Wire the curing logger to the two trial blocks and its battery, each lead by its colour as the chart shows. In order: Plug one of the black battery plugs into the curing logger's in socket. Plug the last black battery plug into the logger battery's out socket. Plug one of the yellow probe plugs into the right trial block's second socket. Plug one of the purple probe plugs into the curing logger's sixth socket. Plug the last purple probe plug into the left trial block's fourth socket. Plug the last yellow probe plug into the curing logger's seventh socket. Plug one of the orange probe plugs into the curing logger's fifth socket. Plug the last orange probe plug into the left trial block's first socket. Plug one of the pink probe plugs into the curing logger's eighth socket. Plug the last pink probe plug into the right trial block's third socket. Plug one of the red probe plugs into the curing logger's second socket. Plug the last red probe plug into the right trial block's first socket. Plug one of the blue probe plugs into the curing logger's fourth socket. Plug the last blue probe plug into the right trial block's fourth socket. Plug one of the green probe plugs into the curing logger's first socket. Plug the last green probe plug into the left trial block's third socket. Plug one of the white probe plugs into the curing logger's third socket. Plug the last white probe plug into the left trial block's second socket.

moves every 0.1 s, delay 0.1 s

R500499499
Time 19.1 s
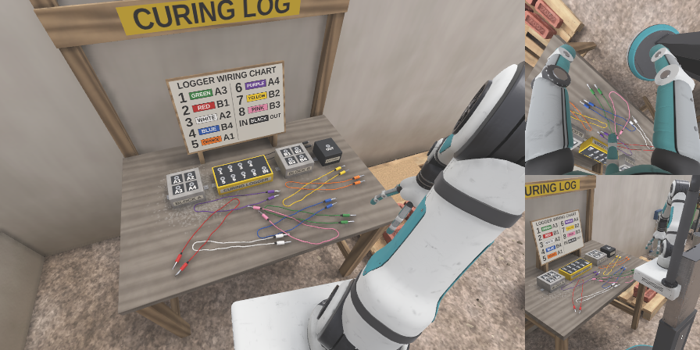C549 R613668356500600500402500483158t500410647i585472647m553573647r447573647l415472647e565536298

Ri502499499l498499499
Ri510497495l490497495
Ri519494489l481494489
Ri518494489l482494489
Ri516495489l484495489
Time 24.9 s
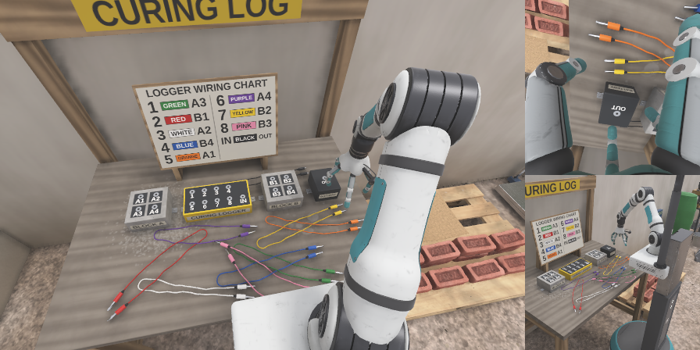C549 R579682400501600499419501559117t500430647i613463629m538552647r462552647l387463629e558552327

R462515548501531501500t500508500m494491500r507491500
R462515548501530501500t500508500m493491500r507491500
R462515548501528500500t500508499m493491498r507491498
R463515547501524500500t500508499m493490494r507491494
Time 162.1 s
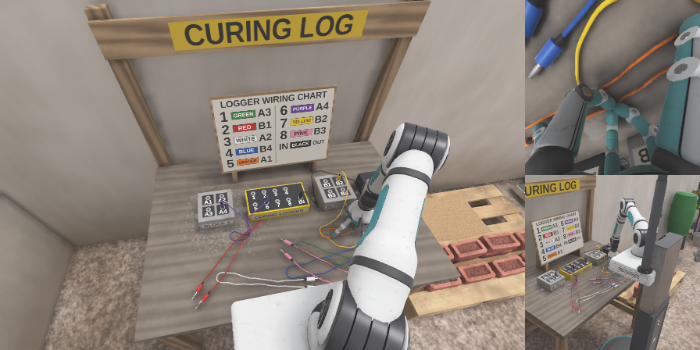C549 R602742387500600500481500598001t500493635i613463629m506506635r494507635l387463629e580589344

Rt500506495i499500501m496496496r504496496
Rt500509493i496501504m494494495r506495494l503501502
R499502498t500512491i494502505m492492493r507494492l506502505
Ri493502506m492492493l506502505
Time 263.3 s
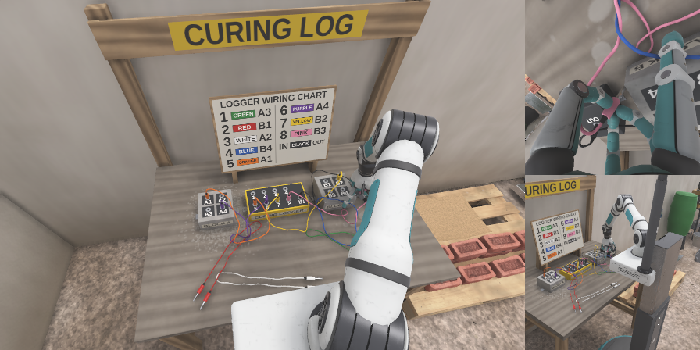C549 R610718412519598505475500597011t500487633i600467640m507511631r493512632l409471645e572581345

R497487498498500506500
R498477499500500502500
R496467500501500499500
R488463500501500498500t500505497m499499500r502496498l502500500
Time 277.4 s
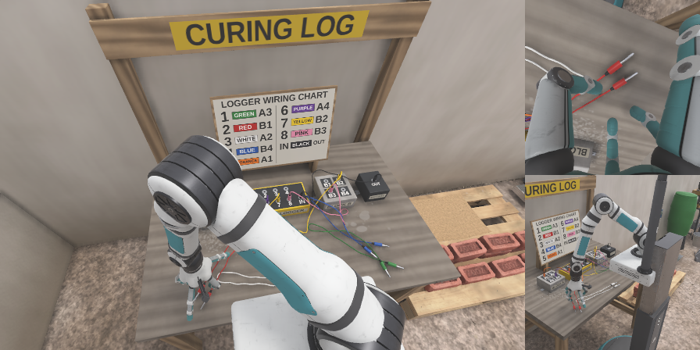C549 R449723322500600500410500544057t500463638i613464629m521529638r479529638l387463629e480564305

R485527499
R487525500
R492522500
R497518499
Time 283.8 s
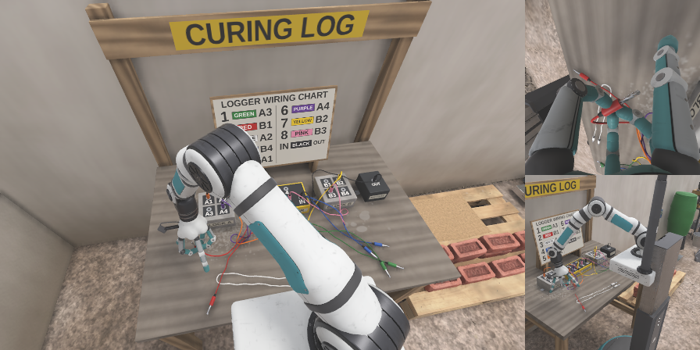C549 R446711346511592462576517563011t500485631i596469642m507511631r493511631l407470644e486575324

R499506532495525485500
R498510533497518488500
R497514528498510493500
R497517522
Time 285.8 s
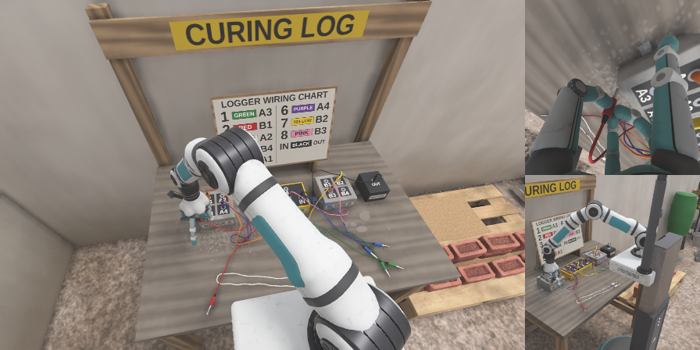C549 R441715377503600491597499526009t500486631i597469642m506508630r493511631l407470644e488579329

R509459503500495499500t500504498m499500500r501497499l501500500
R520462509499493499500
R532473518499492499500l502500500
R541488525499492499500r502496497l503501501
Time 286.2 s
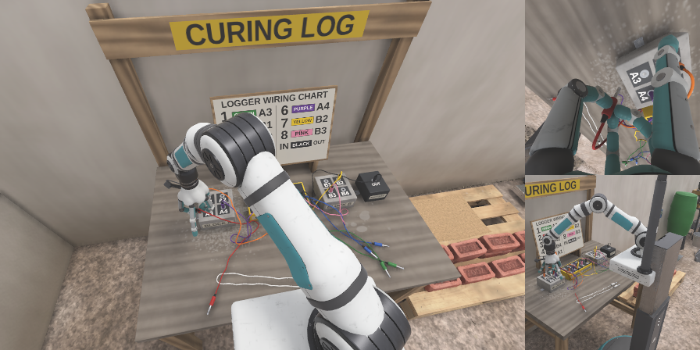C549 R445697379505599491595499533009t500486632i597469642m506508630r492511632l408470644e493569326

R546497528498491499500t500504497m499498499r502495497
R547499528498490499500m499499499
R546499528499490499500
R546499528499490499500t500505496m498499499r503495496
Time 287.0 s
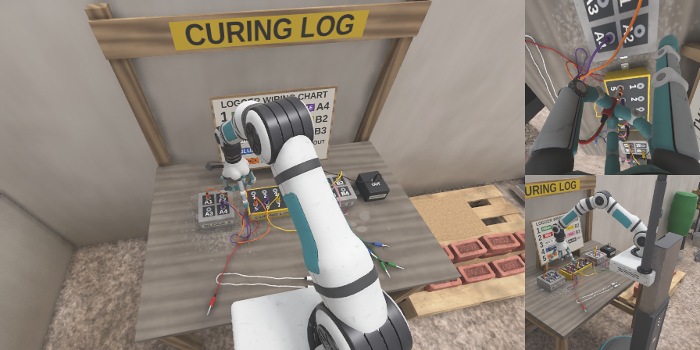C549 R483695403511599488581498558009t500486632i597469642m506508630r492511632l411471645e510569337

R546502527499491499500m499499499
R544506526499492499500r502496498
R534518520499493499500
R519533511499494499500
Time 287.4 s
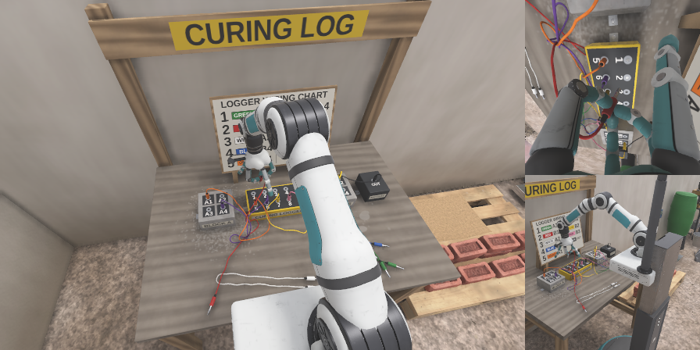C549 R502696415513598488572499569009t500486632i597469642m506508631r492511632l411471645e519574344

R507538503500495499500
R502532499r503496497
R500519499500499500500t500505497m498498499r504495496
R501509499t500504498m499499500r503496497
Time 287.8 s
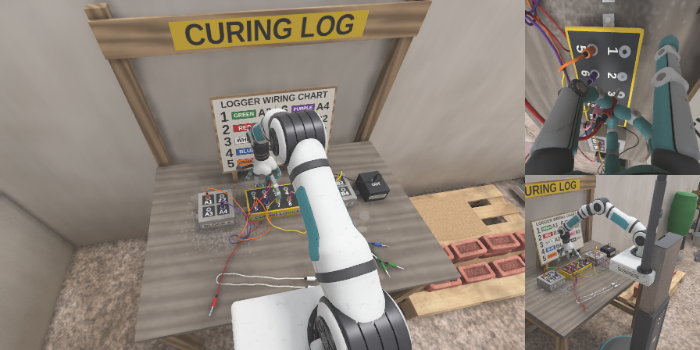C549 R507711418515598488567499574009t500486632i597469642m506508631r492511632l411471645e520585349

R501502499t500504497m499499499
Rr503496497
hold
hold
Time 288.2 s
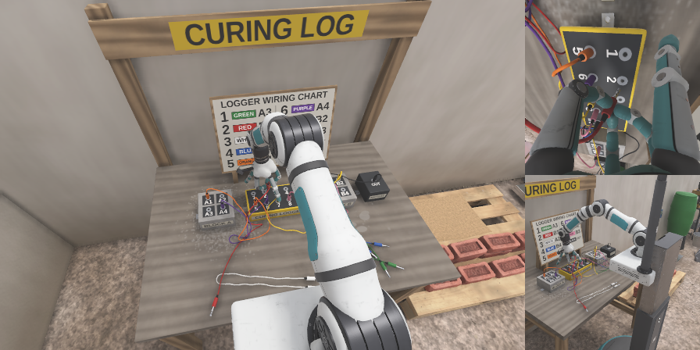C549 R507713418515598487567499574009t500487632i597469642m506508631r492511632l411471645e519587350

hold
R495506500
R490511501
R495511501
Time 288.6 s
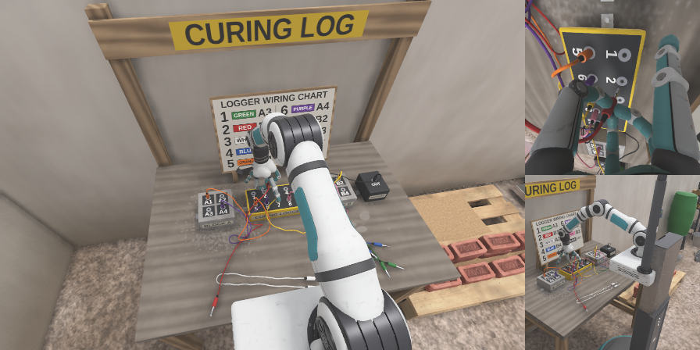C549 R506714418515598487567499574009t500487632i597469642m506508631r492511632l411471645e519588350

R502507500
R505505499
R505504500501500501500
R502503501
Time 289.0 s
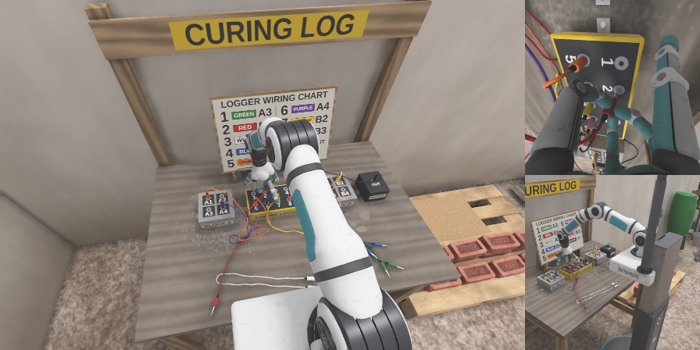C549 R505718418515598487567499574009t500487632i597469642m506508631r492511632l411471645e518591351

R500501501501500501500
R498502502502500502500t500505497m498498499r503495497
R498502503503500503500t500506496m498498498r503495496
R499503502503500503500m498497498r504494496
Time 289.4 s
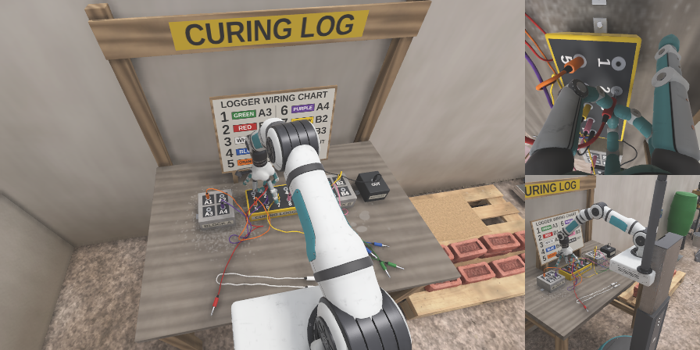C549 R505719419513599489567499574009t500487632i597469642m506508631r493511632l411471645e518592351

R500503502502500503500
R500502501
Rr503494496
hold
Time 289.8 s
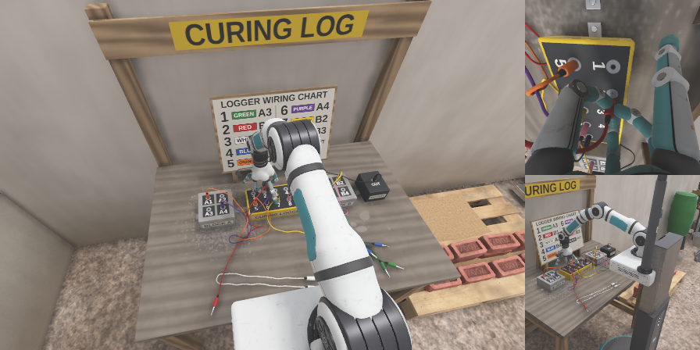C549 R504720421510599492567500574008t500487632i597469642m506507631r493512632l411471645e519592351

hold
R501503499502500502500t500510493i503499498m495495495r505491493l499500500
R501505499504500503500t500513489m493492492r507488490
R502505499504500504500
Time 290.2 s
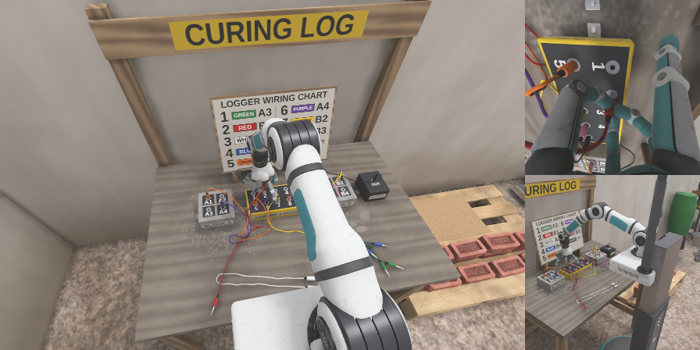C549 R504721421509599493567500574008t500487632i598469642m506507631r493512632l410471645e519591351

R502504499503500503500
R501503498502500502500t500509493i503499497m496496495r505491493l496499498
R502501498502500502500t500501497i507497494m501502499r500498497l487496492
R502494497502500502500t500495500m504507502r497503500l482494487
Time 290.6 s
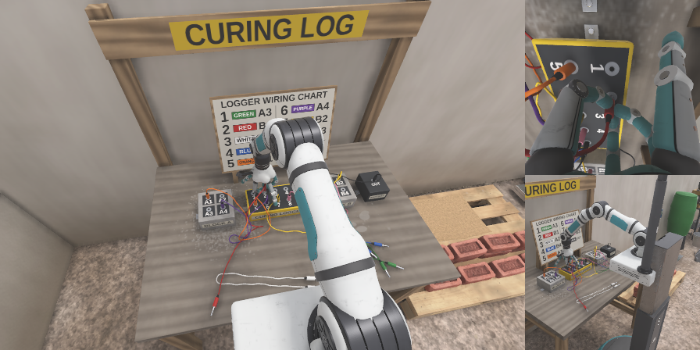C549 R504722421505600497567499574008t500487632i600468640m506507631r493512632l408470644e520590351

R502486497502499503500t500494501i514495488m505508503r496504501l482494486
R502480498502499503500t500495502m505508503r496504501l489496491
R502482498502500502500t500498501i509497492m502503501r498502501
R501490498i503499497l499500499
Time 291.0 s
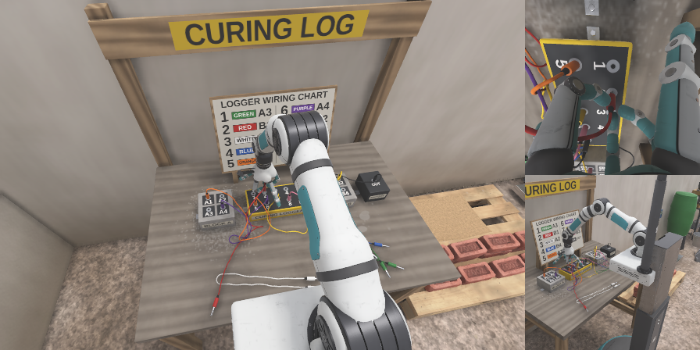C549 R504718420501600499567499574021t500481632i610464632m511514633r489515633l388463630e522584349

Rr500499500
hold
Rt500502500m499498500r501498500
Rt500505500m497496500r503496500
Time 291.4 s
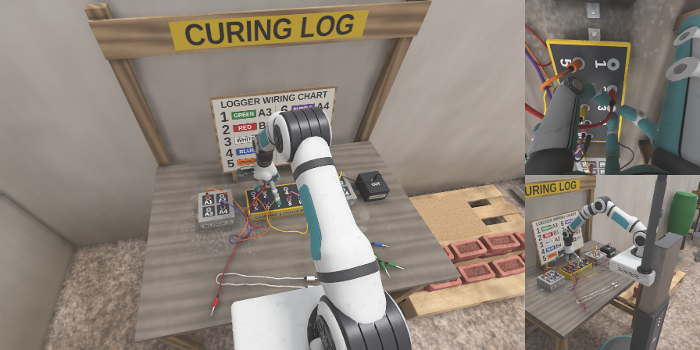C549 R504715420501600501567499574022t500481633i613463629m511515633r489515633l387463629e522582348

Rt500505500m497496500r503496500
Rt500505500m497496500r503496500
Rt500505500m497496500r503496500
Rt500505500m497496500r503496500
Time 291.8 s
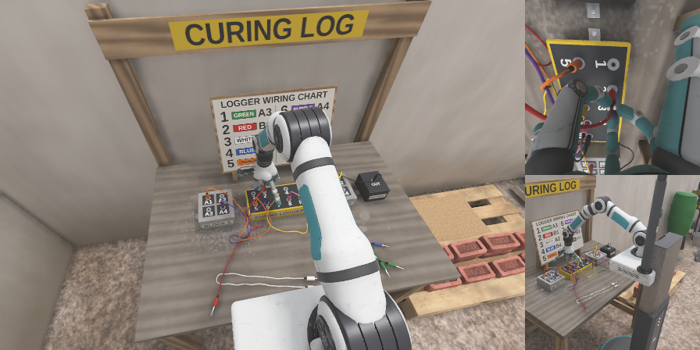C549 R504715420501600500567499574013t500486633i613463629m509512633r491512633l387463629e522582348

Rt500505500m496495500r503496500
Rt500505500m496495500r504495500
Rt500505500m495494501r505495501
R501503499t500501499m497497498r502499498
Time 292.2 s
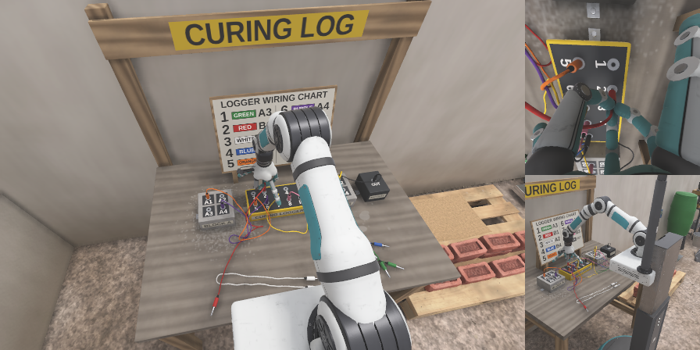C549 R504715420501600500567499574002t500492633i613463629m506507635r494508634l387463629e522581348

R501508499t500506496i498501502m495495495r504495495l502501502
R502511499i496501503m495495495r505495495l504501504
R502513499i496502504l505501504
R501514498t500507496i495502504m495494496r505494496l505502505
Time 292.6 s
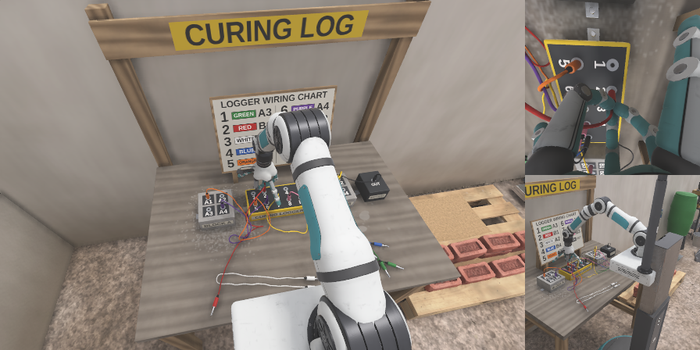C549 R504717421501600501567499574001t500492633i611464631m505506635r494507634l388464630e522583349

R501513498t500507495i495502504m495493495r506494495l504501503
R502514498t500508495m494493495l504501503
R502517498t500509494i496501503m494493494r506493494l501500501
R502517498
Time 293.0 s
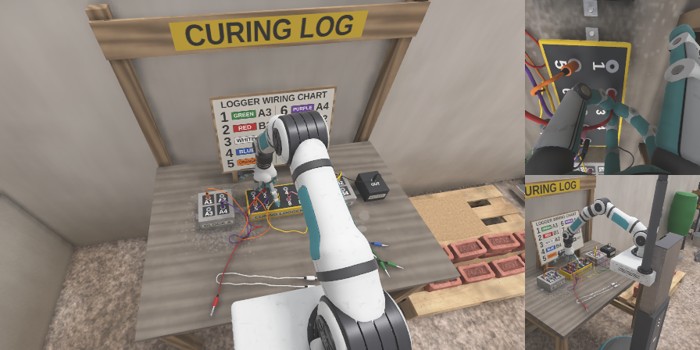C549 R504719421501600501567499574001t500491633i605466635m505506635r494507634l395466636e521585351

Rt500511493i496501503m493492493r507492493l497499497
hold
Rt500512492i497501502m493491493r508491493
Rt500513492i497501502l499500499
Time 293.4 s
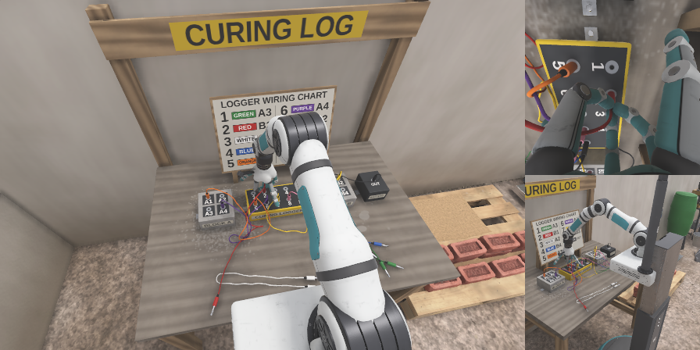C549 R504720422501600501567499574003t500490634i602467638m505506634r493508634l396466637e521586351

Rt500513491m492490492r509490492
R502511497t500512492i499500500m493492493r508491493l496499497
R502506497t500504495i505498496m498498496r503497496l493498494
R502502497t500495498i511496492m504506498r498504498l494498495
R502499498t500491499i510497492m506509499r496508499l490497491
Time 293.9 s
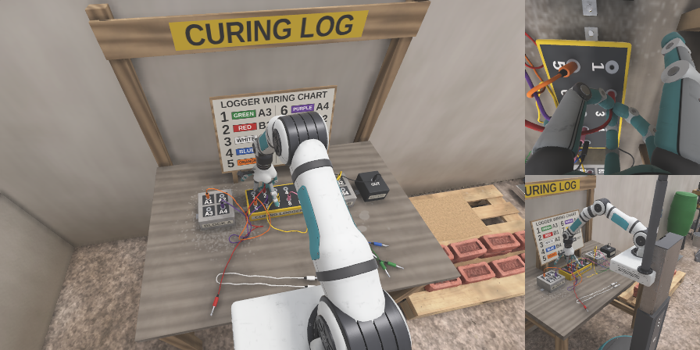C549 R504720421501600501567499574003t500490634i600467639m505506634r493508634l397466638e521585350

R501489498t500490500i509498493m507510499r495508500
R501475498t500494501m504506501
R501461498t500499500i503499497m501502500r499501500l493498494
R501451497500499500500t500498500m501503500r498502500l496499496
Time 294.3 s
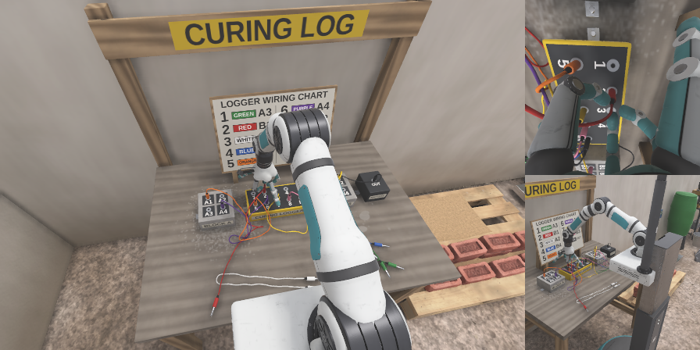C549 R504715420501600500567499574022t500481632i612464630m511515632r489515632l391465633e522581348

R497452488500495500500t500494500m503505500r496505500l497499497
R490466470500489500500t500491500m505507500r495507500
R484483453499482500500
R480497445499477500500t500497500
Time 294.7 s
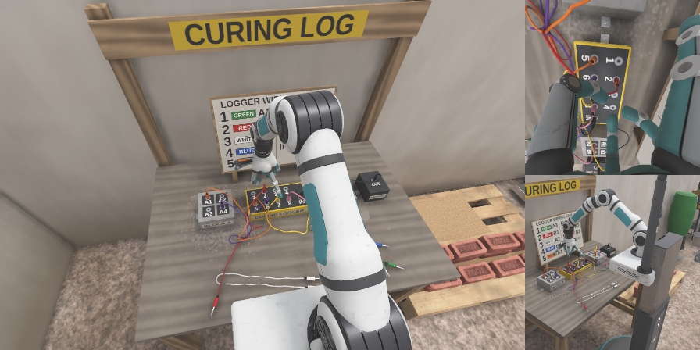C549 R502697414501600501561499579032t500475632i612464629m514519632r486519632l387463629e522566339

R479504444500475500500
R480507444500472500500
R481507443499470500500t500505500m498497500r502498500
R481506443499469500500m497496500r503496500
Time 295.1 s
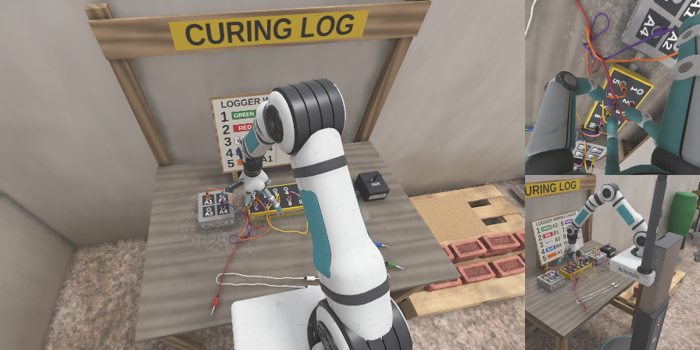C549 R492698390501600502527498596040t500472632i613463629m516523632r484522632l387463629e517556329

R480505443499467501500t500505500
R480506443499466501500t500503500m498496500r502496500
R480506443499466500500t500503498i499500501m499498498r501498498l502500501
R480506443500466500500t500500501i501500500m500499500r500500501l501500500
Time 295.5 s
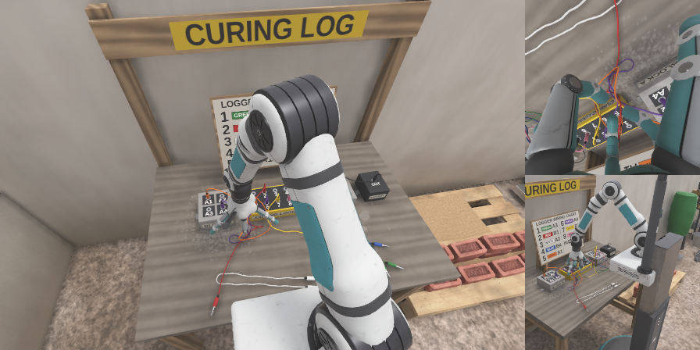C549 R483701365500600501477499597029t500478632i613463629m513519632r487518632l387463629e511551320

R480506443500467501500t500501499i500500501m499499499r501499499
R480506444499468501500t500505497i496501504m497496498r503496498l502501502
R481506444499469500500t500499500i499500501m500501501r500500501l499500500
R480506443499470500500t500502499i499500501m499499499r501498499
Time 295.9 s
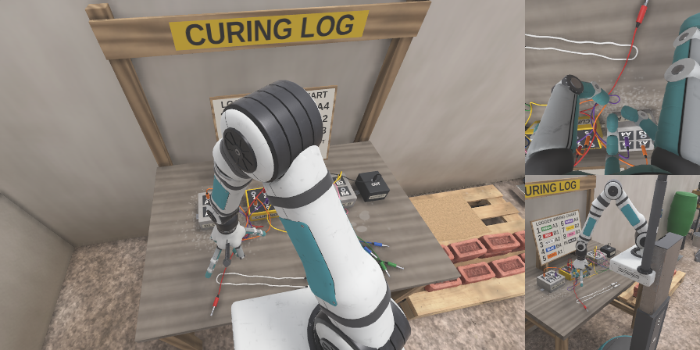C549 R474704341500600501433499574025t500480631i612464630m512516631r488517631l389464630e504548310

R481509444499473500500t500498502i502499498m501501502r499501502
R482516448500476501500
R486527460500479501500
R493540478499484500500t500499501i501500499
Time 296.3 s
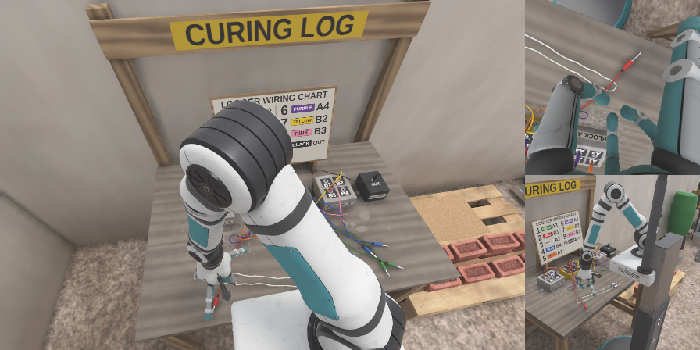C549 R465708318500600501408499540025t500480632i612463630m512517632r488516632l387463629e493549300

R498539493499490500500
R501522499
R501506500500499501500
hold
